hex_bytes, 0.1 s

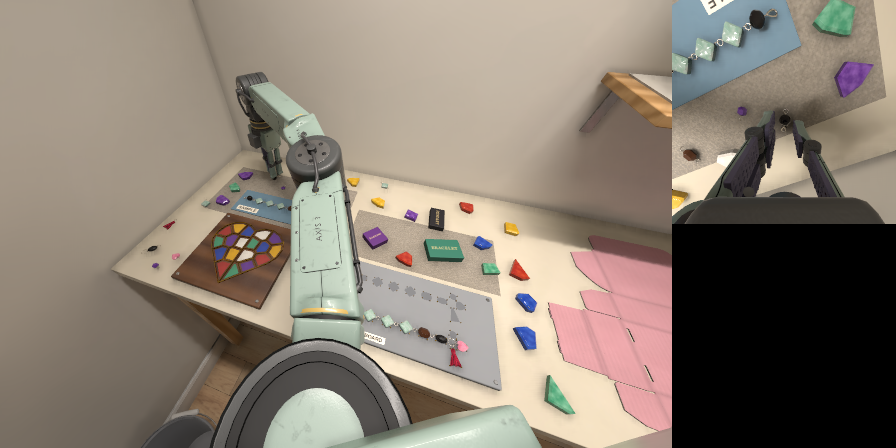R -213 466 660, 0 100 0, -74 0 68, 23. Base. Head -11 49. Camera 1291, 0 75 66, 100 0 0

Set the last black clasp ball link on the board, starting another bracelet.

80B80D81E8167ED857CF6800800800800800
